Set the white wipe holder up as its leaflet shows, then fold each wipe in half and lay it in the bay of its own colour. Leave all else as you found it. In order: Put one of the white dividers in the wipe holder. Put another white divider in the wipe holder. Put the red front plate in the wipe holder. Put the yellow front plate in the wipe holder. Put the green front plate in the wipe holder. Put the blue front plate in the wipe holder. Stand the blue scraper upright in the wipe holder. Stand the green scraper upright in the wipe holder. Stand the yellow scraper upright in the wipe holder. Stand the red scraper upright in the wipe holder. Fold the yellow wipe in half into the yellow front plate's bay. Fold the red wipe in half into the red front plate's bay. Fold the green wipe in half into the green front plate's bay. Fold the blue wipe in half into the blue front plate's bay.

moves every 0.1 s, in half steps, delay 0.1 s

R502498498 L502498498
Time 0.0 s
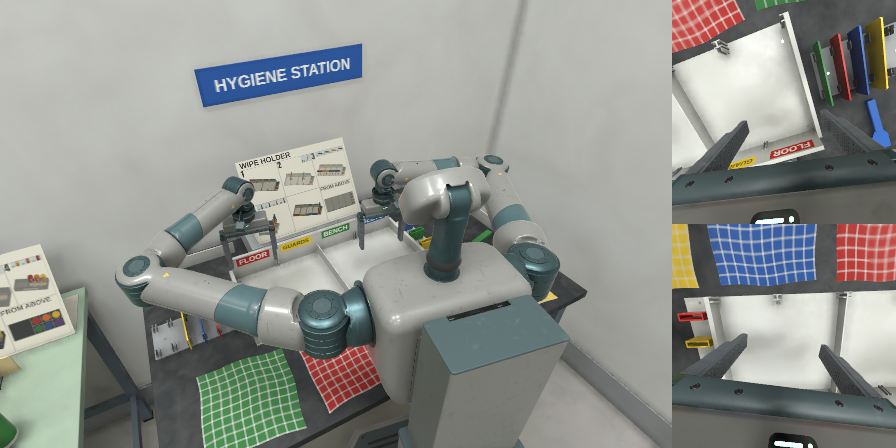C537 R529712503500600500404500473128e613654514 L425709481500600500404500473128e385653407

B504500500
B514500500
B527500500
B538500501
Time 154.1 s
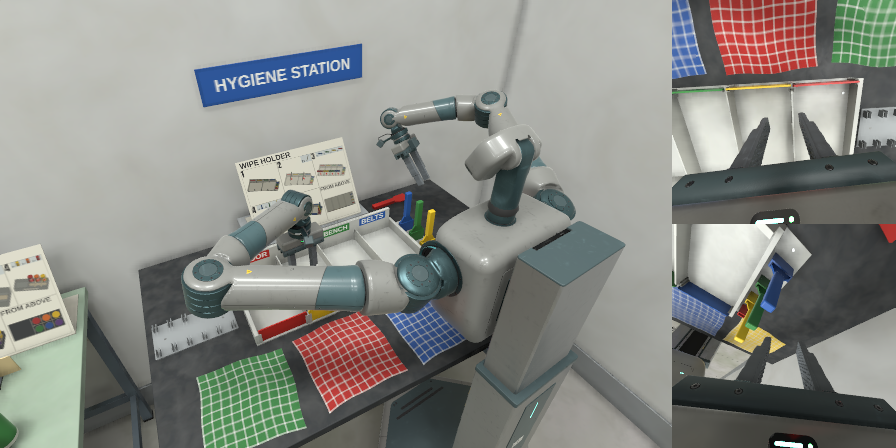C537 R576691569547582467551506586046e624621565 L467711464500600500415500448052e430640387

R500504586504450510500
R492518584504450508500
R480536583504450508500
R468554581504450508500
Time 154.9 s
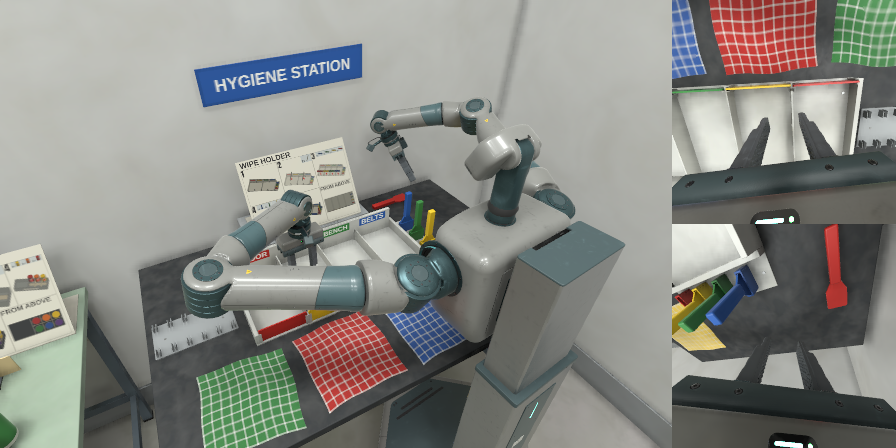C537 R568702596549587496498505600046e614626564 L467711464500600500415500448052e430640387

R450580575504450510500
R450580575504450510500
R450578571504452510500
R456574561504458510500
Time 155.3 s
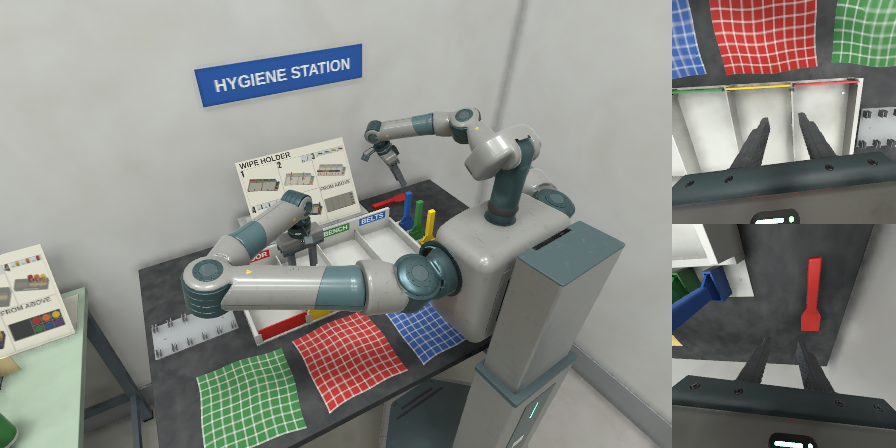C537 R560715608544589510471504596046e607635565 L467711464500600500415500448052e430640387

R461568547504468508500
R469562529504480506500
R474556515
R480552507
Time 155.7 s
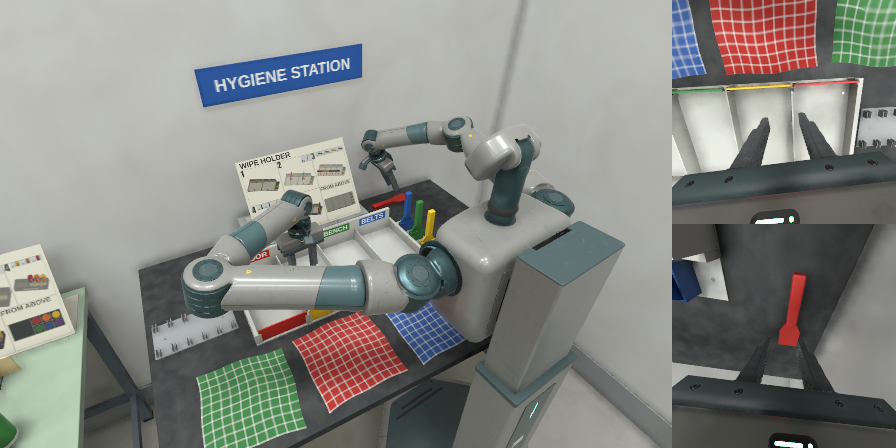C537 R554726615539590518455501589046e602642565 L467711464500600500415500448052e430640387

R482550502
R484546500
R486540498
R492528498
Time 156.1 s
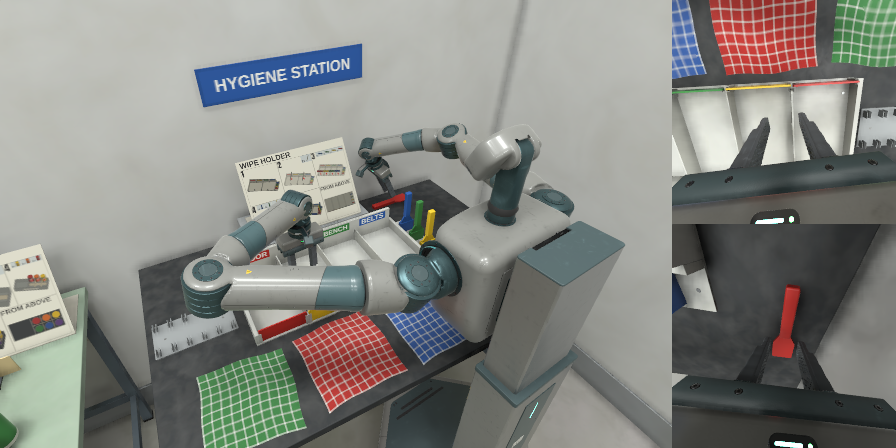C537 R550734616538590519455500589046e598648564 L467711464500600500415500448052e430640387

R496516498
hold
hold
hold
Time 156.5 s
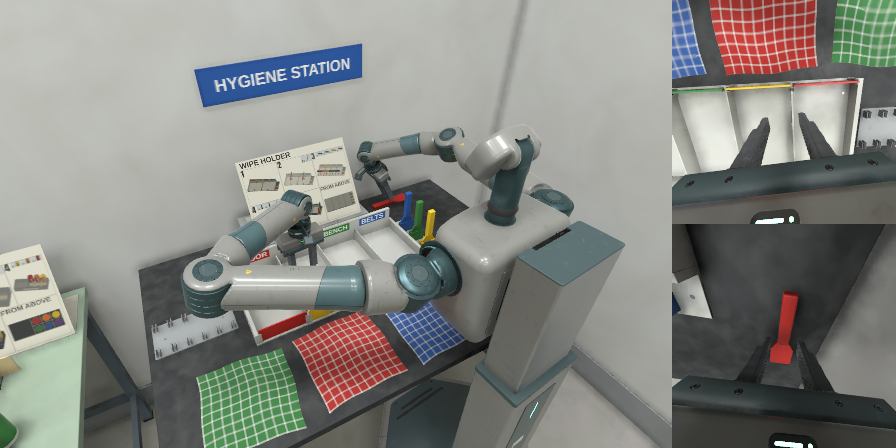C537 R549737616538590519455500589046e596651563 L467711464500600500415500448052e430640387

hold
R502500500
R502504500
R504510498500498500500
R504520498500498500497
R504528498
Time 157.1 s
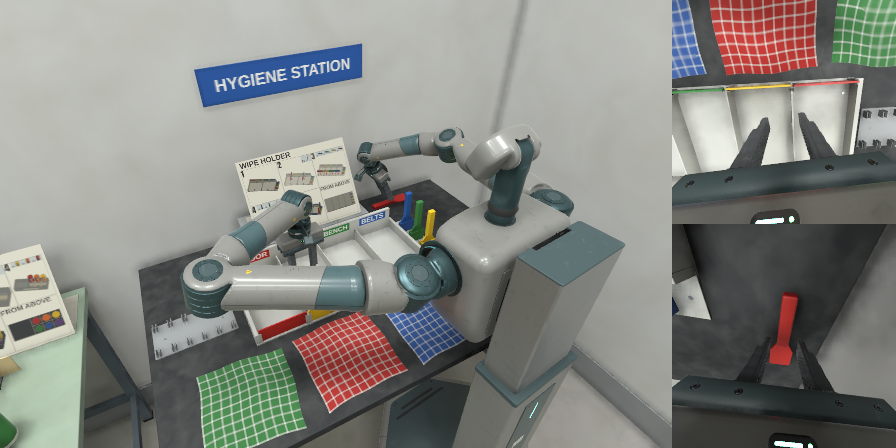C537 R549738616538590520454500589046e595652563 L467711464500600500415500448052e430640387

R504536498498498502500
R502536498
R502532498
R504522498
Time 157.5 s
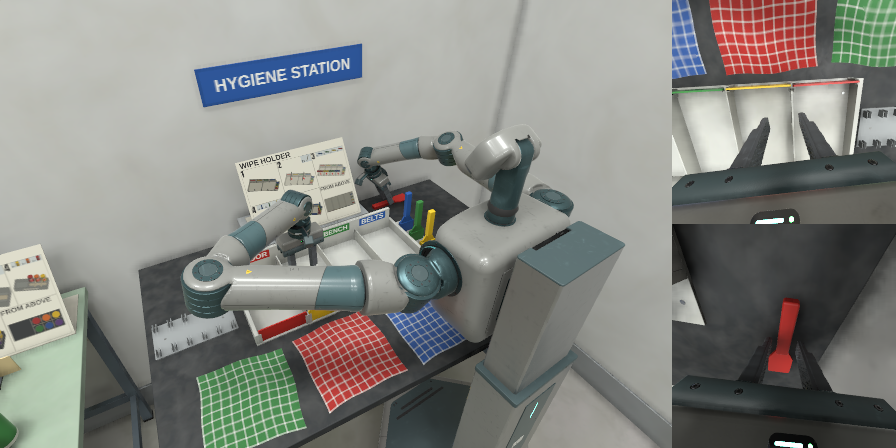C537 R549744616537591519453500588043e595655563 L467711464500600500415500448052e430640387

R502512498
hold
hold
hold
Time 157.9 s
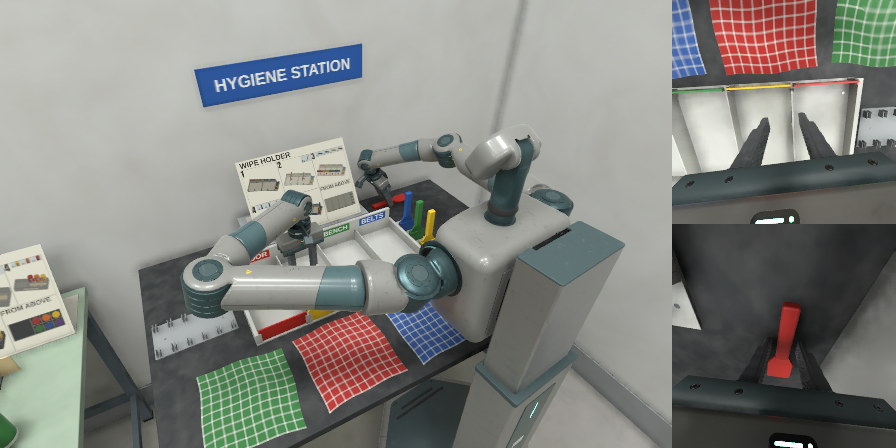C537 R549746616537591519453500588043e595657563 L467711464500600500415500448052e430640387

R504500500500500500460
R504500500500500500460
R504500498500500500466
hold
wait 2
